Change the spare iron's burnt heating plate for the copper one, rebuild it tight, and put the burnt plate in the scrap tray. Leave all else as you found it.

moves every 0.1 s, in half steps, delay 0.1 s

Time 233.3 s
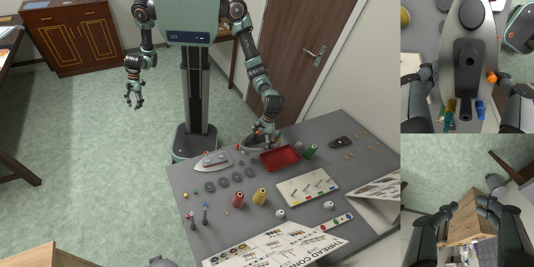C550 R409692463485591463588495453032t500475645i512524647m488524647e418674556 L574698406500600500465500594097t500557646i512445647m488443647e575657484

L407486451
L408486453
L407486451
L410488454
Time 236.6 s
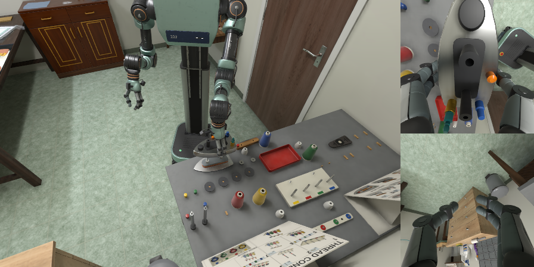C550 R408692463485591462588495453032t500475645i512524647m488524647e418674557 L521700400501600500466500594097t500557646i512445647m488443647e533657477

L502528503
L502516503
L501504502
hold
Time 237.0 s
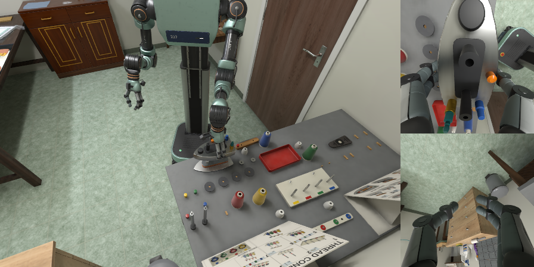C550 R408692463485591462588495453032t500475645i512524647m488524647e418674557 L521705400500600501466500594097t500557646i512445647m488443647e533657478

hold
hold
L499496503
L499498503
L500502504
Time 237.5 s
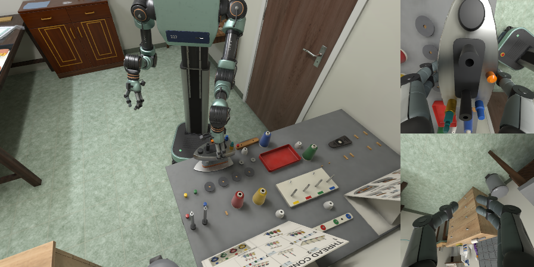C550 R408692463485591462588495453032t500475645i512524647m488524647e418674557 L521706400500600501466500594097t500557646i512445647m488443647e533657478

L502504503
L501506502
L501504502
L501494502
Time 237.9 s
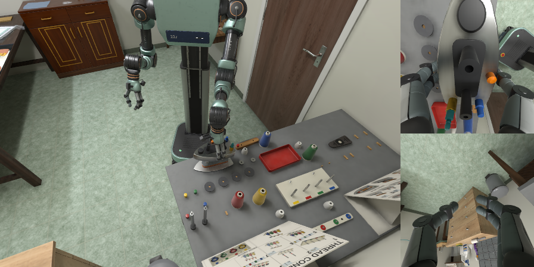C550 R408692463485591462588495453032t500475645i512524647m488524647e418674557 L521707400500600501466500594097t500557646i512445647m488443647e533657478

L499490503
hold
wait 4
L499496503
L499500503
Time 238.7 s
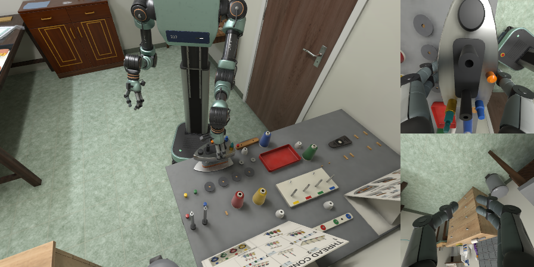C550 R408692463485591462588495453032t500475645i512524647m488524647e418674557 L521707400500600501466500594097t500557646i512445647m488443647e533657478

L501502502
L501506502
hold
hold
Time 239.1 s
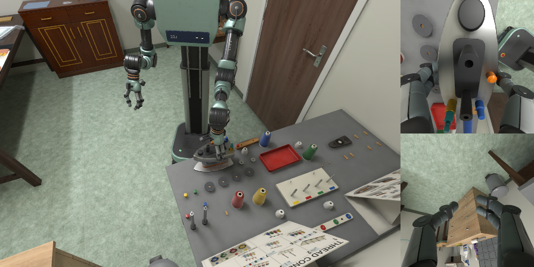C550 R408692463485591462588495453032t500475645i512524647m488524647e418674557 L521709400500600501466500594097t500557646i512445647m488443647e533657478

hold
L501498502
L501508502
L501518502
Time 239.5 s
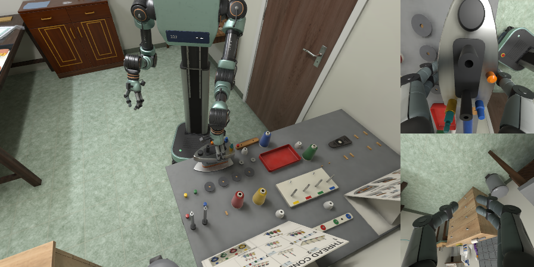C550 R408692463485591462588495453032t500475645i512524647m488524647e418674557 L521709400500600501466500594097t500558646i512445647m488443647e533657478

L501530502
L501540502
L501550502
L501554502
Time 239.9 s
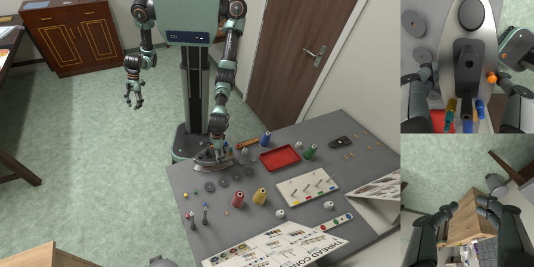C550 R408692463485591462588495453032t500475645i512524647m488524647e418674557 L521718400501600501466499594097t500558646i512445647m488443647e533658478

L501542502
L501526502
L501516502
L501510502
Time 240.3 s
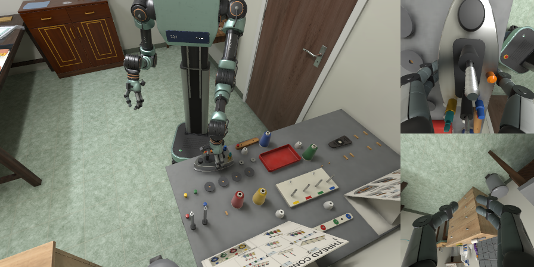C550 R408692463485591462588495453032t500475645i512524647m488524647e418674557 L521727400501600501466499594097t500558646i512445647m488443647e534657477

hold
hold
hold
L502504503t500473499i500520499m500523500
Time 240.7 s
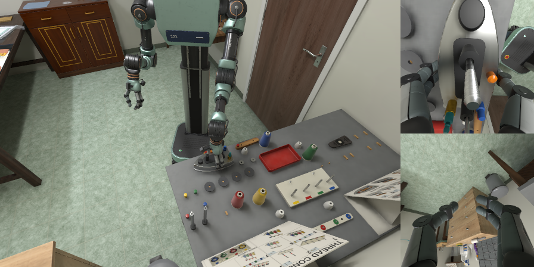C550 R408692464485591462588495453032t500475645i512524647m488524647e418674556 L521728399501600500466500594097t500558646i512445647m488443647e534657477

Lt500491501i500507501m500507501
L502502503t500501500i500499500m500499500
L502498503t500501500i500497500m500497500
L500484504t500502500i500496500m500496500
L500464504t500503500i500496500m500496500
L500436504t500509500i500491500m500492500
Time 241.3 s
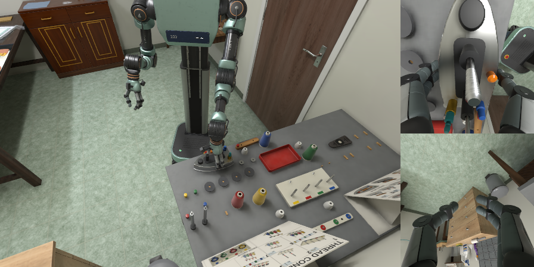C550 R408692463485591462588495453032t500475645i512524647m488524647e418674556 L521726399501600500466500594103t500562646i512442647m488440647e534657478

L500414504t500507500m500494500
L499402503t500504500
L502400503i500498499
L511416508
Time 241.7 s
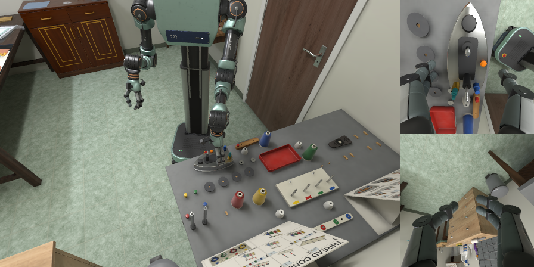C550 R408692463485591462588495453032t500475645i512524647m488524647e418674557 L521707400500600500466500594118t500569646i512434647m488433647e533657478

L523446517500498500500
L550474532i500499500
L574494546500496500500
L586508555497496502500
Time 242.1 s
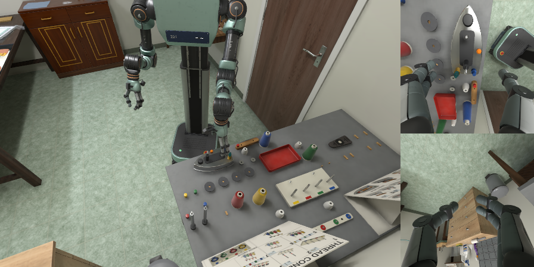C550 R408692463485591463588495453032t500475645i512524647m488524647e418674556 L526697403501600499465501594118t500569646i512434647m488433647e536660480

L593516561494496501500
L590534560500498500500
L582550553506498499500
L577560549504496500500
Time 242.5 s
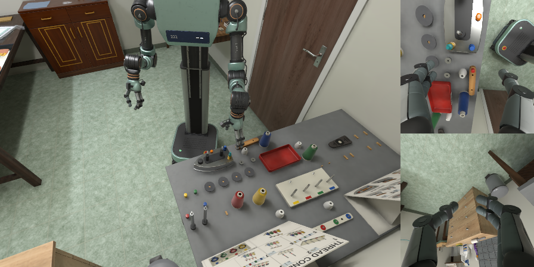C550 R409691463485591462588495453032t500475645i512524647m488524647e418674556 L545701415500600497463503593118t500569646i512433647m488433647e554667492

L574564546503496501500
L571562545
L565556544500498500500
L551542534
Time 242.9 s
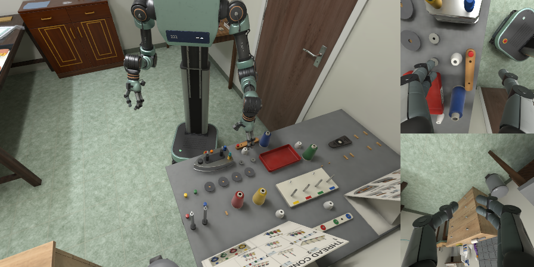C550 R408692463485591462588495453032t500475645i512524647m488524647e418674556 L561715425500600500461500592118t500569646i512433647m488433647e570668503

L533528523500498500500
L516512512
L503502505
hold
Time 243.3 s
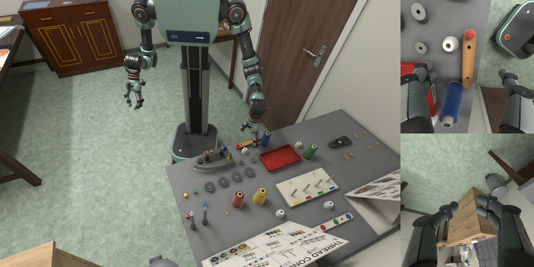C550 R409691463485591462588495453032t500475645i512524647m488524647e418674556 L569722430500600500460500592118t500569646i512433647m488433647e577667509

hold
hold
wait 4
L498498501
hold
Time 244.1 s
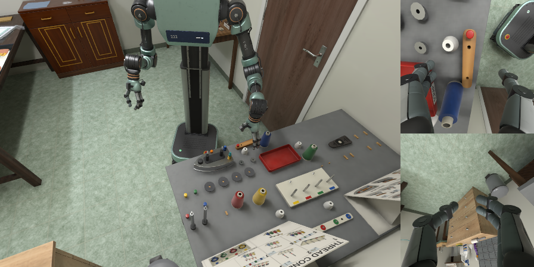C550 R408692463485591462588495453032t500475645i512524647m488524647e418674556 L569722430500600500460500592118t500569646i512433647m488433647e577667509

L500500500
hold
hold
L499500503t500495500i500504500m500504500
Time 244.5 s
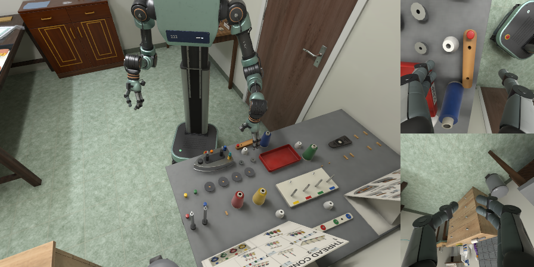C550 R408692463485591462588495453032t500475645i512524647m488524647e418674556 L569722430500600500460500592118t500569646i512433647m488433647e577667509

L499504503t500488500i500512500m500511500
L499508503t500488500m500511500
L499508503t500491500i500511500m500511500
L499508503t500495500i500511500m500511500
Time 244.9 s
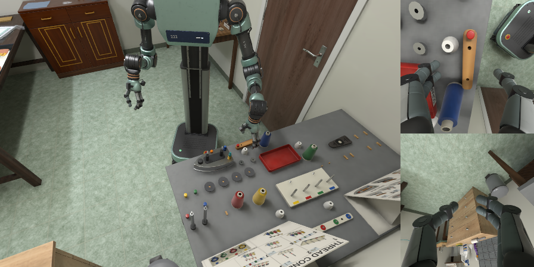C550 R408692463485591462588495453032t500475645i512524647m488524647e418674556 L569724430500600500460500592095t500557646i512444647m488444647e576667509

L500506504t500496500i500511500m500511500
L500506504t500495500i500511500m500511500
L499506503t500493500i500512500m500511500
L498508501t500492500i500512500m500511500
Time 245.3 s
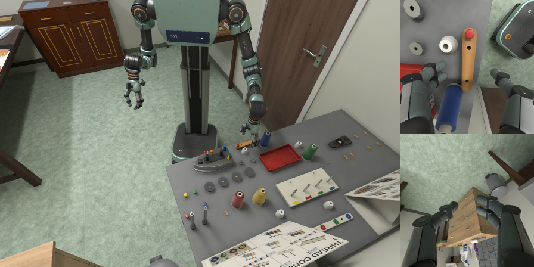C550 R408692463485591462588495453032t500475645i512524647m488524647e418674556 L569726430500600500460500592079t500552646i512456647m488456647e576668509

L498508501t500491500i500512500m500512500
L499506503t500491500i500505500m500505500
L501508502t500492500i500505500m500505500
L501514502t500489500i500503500m500504500
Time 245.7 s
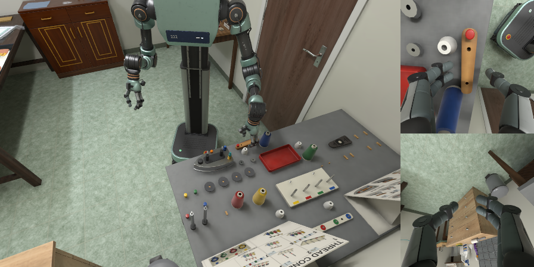C550 R408692463485591462588495453032t500475645i512524647m488524647e418674556 L569728430500600500460500592057t500541646i512467647m488466647e575668510

L499520503t500497499i500504499m500504499
L499526503t500485497i500514497m500514497
L501528502t500498500i500501500m500501500
L500516500t500486497i500508498m500509498
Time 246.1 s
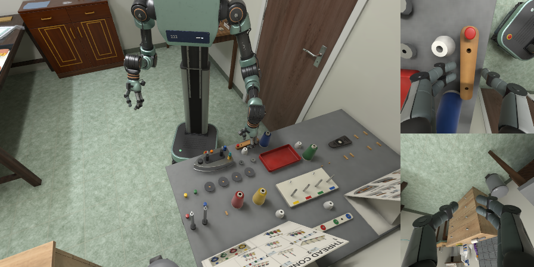C550 R408692463485591462588495453032t500475645i512524647m488524647e418674556 L569734430500600500460500592036t500529644i512476645m488476645e574669509

Lt500502501i500494501m500494501
L499498503
Lm500494501
hold
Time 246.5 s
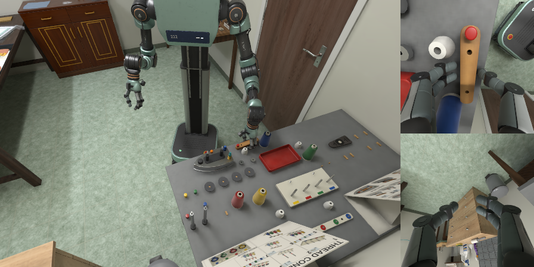C550 R408692463485591462588495453032t500475645i512524647m488524647e418674556 L569734430500600500460500592041t500530645i512472646m488472646e573669509

hold
Lt500492500i500508500m500508500
Lt500488500i500511500m500511500
Lt500488500i500511500m500511500
Lt500489500i500511500m500511500
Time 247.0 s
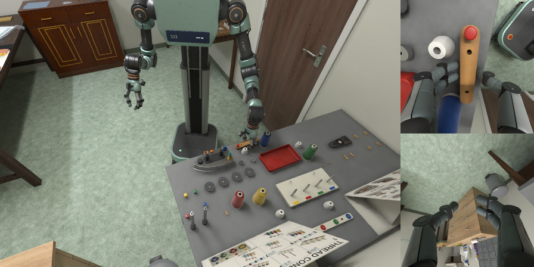C550 R408692463485591462588495453032t500475645i512524647m488524647e418674556 L569734430500600500460500592028t500523645i512478646m488478646e573669509

Lt500493497i500505498m500505498
Lt500481491i500514494m500514494
Lt500471484i500522490m500522490
Lt500471484
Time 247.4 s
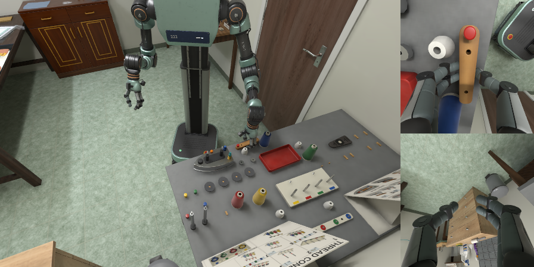C550 R408692463485591462588495453032t500475645i512524647m488524647e418674556 L569734430500600500460500592022t500519645i512480646m488480646e573669509

Lt500471485i500524490m500524490
hold
hold
hold
L499490503
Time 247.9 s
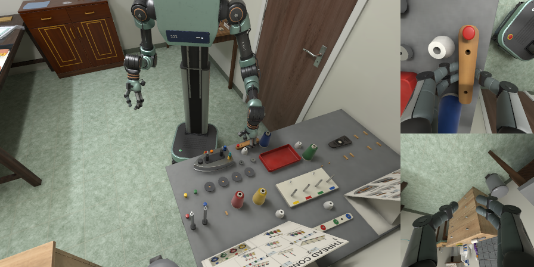C550 R408692463485591462588495453032t500475645i512524647m488524647e418674556 L569734430500600500460500592021t500519644i512480646m488480646e573669510

L499474503
L500450500
L500426500
L498408501
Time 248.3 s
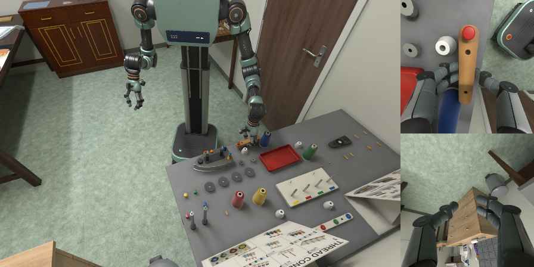C550 R408692463485591462588495453032t500475645i512524647m488524647e418674556 L569727430500600500460500592021t500519644i512480646m488480646e575668510

L497400502
L488406491
L469422474
L450440455498502501500
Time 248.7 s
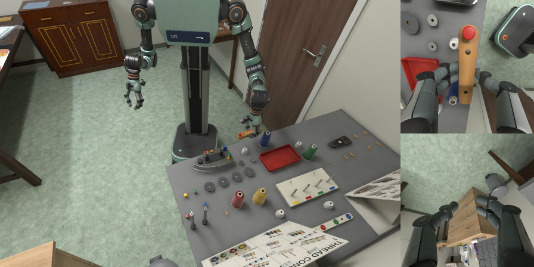C550 R409691463485591462588495453032t500475645i512524647m488524647e418674556 L568707429500600499460501592021t500519644i512480646m488480646e580665507

L435452440496504500500
L425468434493504499500
L421480432496504500500
L424488432502504499500
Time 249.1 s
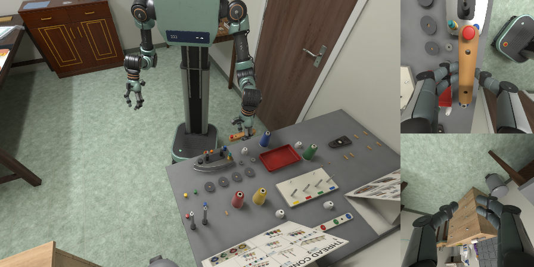C550 R408692463485591462588495453032t500475645i512524647m488524647e418674556 L551698413500600496462503593021t500519644i512480646m488480646e560665491

L424492428506504499500
L429498434
L440498446502504499500
L455496461
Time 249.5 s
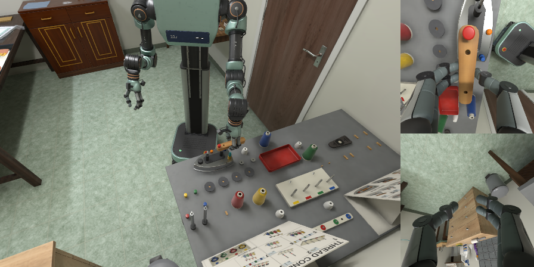C550 R408692463485591463588495453032t500475645i512524647m488524647e418674556 L537698400500600500464500593021t500519644i512480646m488480646e546659479

L470496475
L483498486
L494498497
hold
